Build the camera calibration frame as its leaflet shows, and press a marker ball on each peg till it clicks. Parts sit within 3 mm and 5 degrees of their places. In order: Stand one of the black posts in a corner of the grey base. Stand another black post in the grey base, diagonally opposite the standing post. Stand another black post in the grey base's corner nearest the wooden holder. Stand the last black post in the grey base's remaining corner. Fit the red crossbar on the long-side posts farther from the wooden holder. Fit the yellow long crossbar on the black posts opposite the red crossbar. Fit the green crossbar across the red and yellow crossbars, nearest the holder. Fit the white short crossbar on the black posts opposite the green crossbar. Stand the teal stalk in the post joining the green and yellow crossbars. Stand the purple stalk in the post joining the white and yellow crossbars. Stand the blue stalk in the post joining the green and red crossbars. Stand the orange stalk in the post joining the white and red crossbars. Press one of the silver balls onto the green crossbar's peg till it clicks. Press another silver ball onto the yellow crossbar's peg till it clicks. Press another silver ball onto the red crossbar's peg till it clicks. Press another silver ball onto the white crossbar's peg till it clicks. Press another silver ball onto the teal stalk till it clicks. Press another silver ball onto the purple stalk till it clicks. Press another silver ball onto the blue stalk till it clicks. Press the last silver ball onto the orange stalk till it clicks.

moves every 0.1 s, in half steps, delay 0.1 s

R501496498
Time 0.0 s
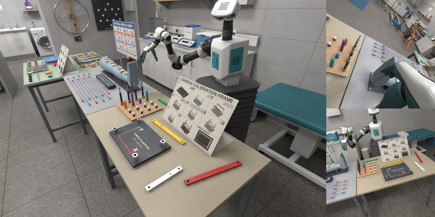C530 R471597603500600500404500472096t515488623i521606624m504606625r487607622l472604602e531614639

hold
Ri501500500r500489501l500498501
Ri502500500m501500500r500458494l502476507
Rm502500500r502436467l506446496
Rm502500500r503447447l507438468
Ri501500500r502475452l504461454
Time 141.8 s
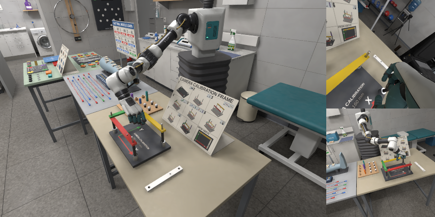C530 R467623423500600501572501431021t516522607i517572608m507544574r490540566l479539560e477570515

B550498554
B549498553
B549498552
B546498549
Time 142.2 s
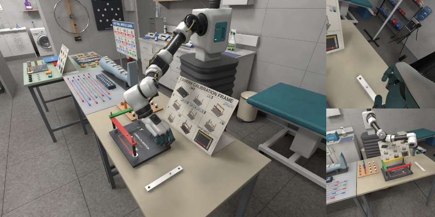C530 R497623387500600501582501443021t516522607i517572608m507544574r490540566l479539560e492570480

B542498545
B538498541
B532498534
B526498528
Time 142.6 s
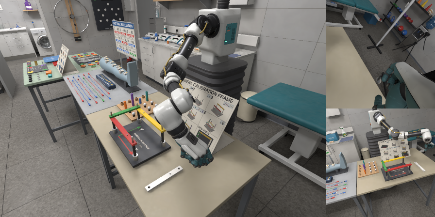C530 R526623361499600501589501454021t516522607i517572608m507544574r490540566l479539560e510570451

B519498521
B512499513
hold
hold
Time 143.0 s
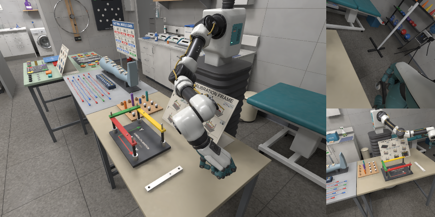C530 R539623351499600501591501459021t516522607i517572608m507544574r490540566l479539560e519570439

hold
R487504514500504500500 B500500500
R474518521500510500500
R454530530500518500500
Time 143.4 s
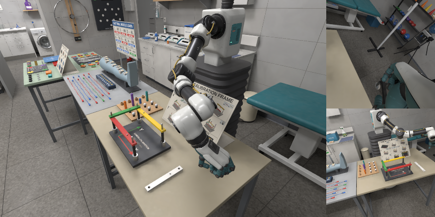C530 R537624353499600501591501458021t516522607i517572608m507544574r490540566l479539560e519570439

R440536540500522500500
R425542547498526500500
R420546553498528499500
R414550554498530499500
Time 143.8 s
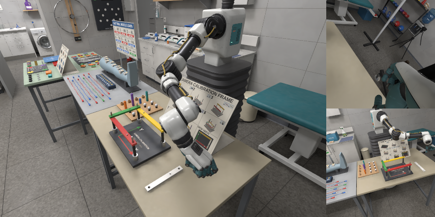C530 R525632360499600501583501444021t516522607i517572608m507544574r490540566l479539560e505568448

R416550554500530500500
R416550554500530500500
R420550551500528500500
R423548548498526500500
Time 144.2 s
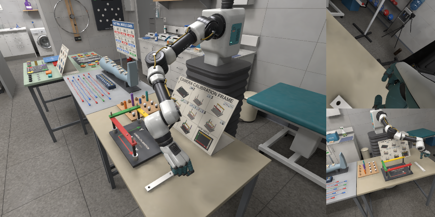C530 R508643370500600500570500429021t516522607i517572608m507544574r490540566l479539560e492559457

R432546543498524500500
R450542533500520502500
R470538522500514502500
R488532511
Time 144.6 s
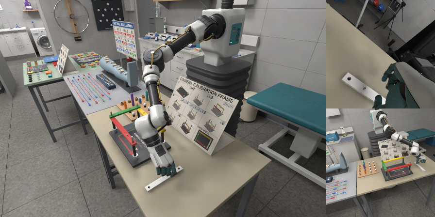C530 R496652377500600500558500419021t516522607i517572608m507544574r490540566l479539560e489557460

R499524506
R505512503500500500500
hold
hold
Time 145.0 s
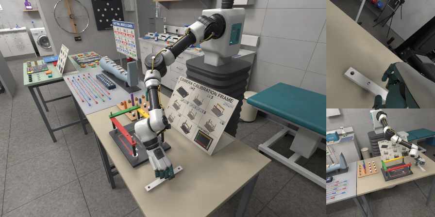C530 R495657378500600500557500418021t516522607i517572608m507544574r490540566l479539560e490563462

hold
hold
hold
R504496499
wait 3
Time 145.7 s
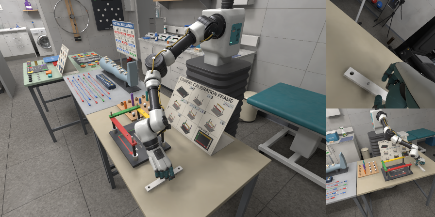C530 R495657378500600500557500418021t516522607i517572608m507544574r490540566l479539560e491563462

R504498501
R504502501
R504506501
R504508501
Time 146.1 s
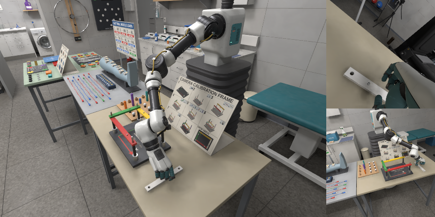C530 R495658378500600500557500418021t516522607i517572608m507544574r490540566l479539560e491564462

R502508500
R504508499
R502508501
R504508501
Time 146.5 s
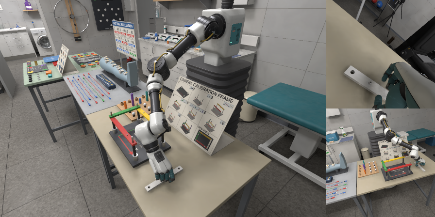C530 R495661377500600500557500418021t516522607i517572608m507544574r490540566l479539560e493568462

R502508501
R503508503
R503508503
R502506501
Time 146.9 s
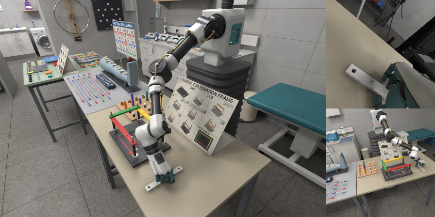C530 R495663377500600500557500418021t516522607i517572608m507544574r490540566l479539560e496570461

R504508501
R503508503
R505504503
R503494503
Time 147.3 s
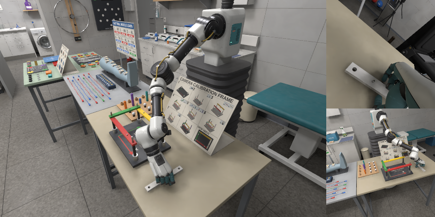C530 R495665377500600499557500418021t516522606i517571607m507544574r490540566l479539560e498572461

hold
hold
hold
hold
hold
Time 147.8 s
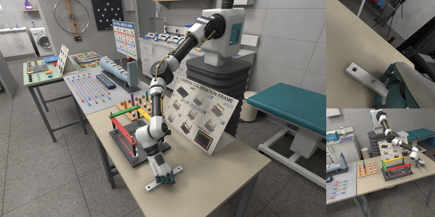C530 R495665377500600500557500418021t516522607i517572607m507544574r490540566l479539560e497572461

Rt501505500i500495501
Ri500495500
hold
Ri501495500
Rt500501500i500495500
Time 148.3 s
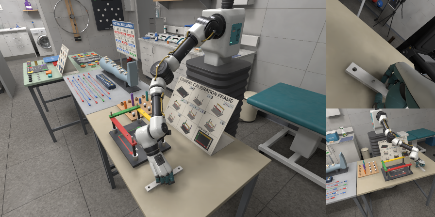C530 R495665377500600500557500418014t517527607i517567608m507544574r490540566l479539560e497572461

Rt500502500
Rt500499500i500499500
Rt500504498i501495498m500500498r500500498l500501498
R502498501t501509496i502491495m500500497r500500497l500500497
Rt501512495i502489494m500500497l501500497
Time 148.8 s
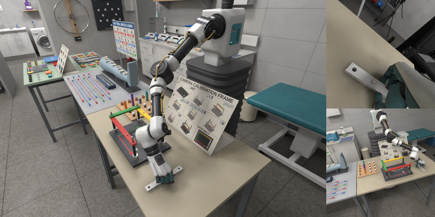C530 R495665377500600500557500418011t517528606i518563608m507544573r490540565l479539559e497572461

Rm500500497r500500497l501500497
R503498503t501512495i502487494m500500497r500500497
Rm500500497l500500498
Rm500500497r500500497l500500498
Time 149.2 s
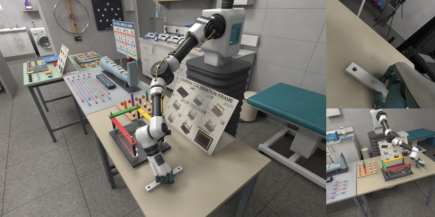C530 R495665377500600500557500418010t517529606i518563608m507544569r490540561l479539555e498573461

hold
Rm500500497r500501497l500501498
hold
Rm500500497l500501498
Rm500500497r500501498
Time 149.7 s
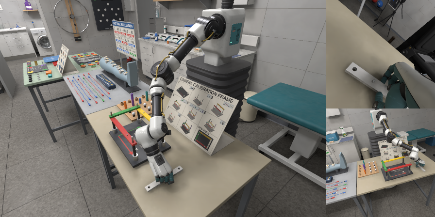C530 R495665377500600500557500418010t517529607i518563608m507544565r490541558l479540553e498572460

Rm500501498l501498501
Rl501499502
Rl501499502
Rl501499501
Rl501499501
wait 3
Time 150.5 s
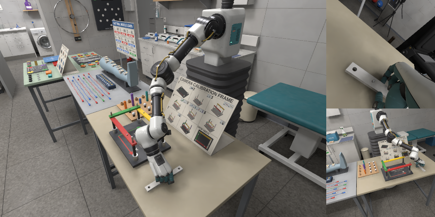C530 R495665377500600500557500418011t517529607i518563608m507545563r491541557l479538554e498572460

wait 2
R504484501
R504472501500502500500
R505456495500512502500
R508448490500524502500
R514442482500532500500
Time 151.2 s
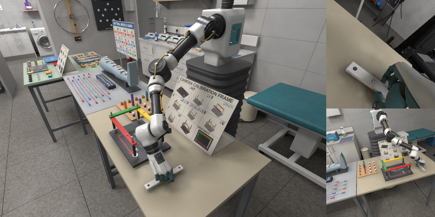C530 R495661377500600500555500416010t518529607i518563608m507545563r491541557l479538554e494569462

R516444480500534500500
R517446477500534500500
R517448477500534500500
R519448477500536498500
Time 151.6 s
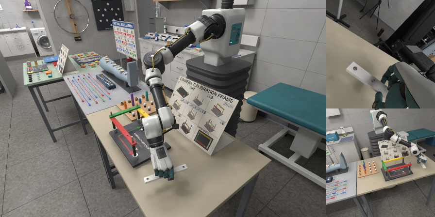C530 R497651373499600500536501407010t518529607i518563608m507545563r491541557l479538554e488560463

R520446474500538498500
R520442472500540500500
R518438473500542500500
R518438473498542500500
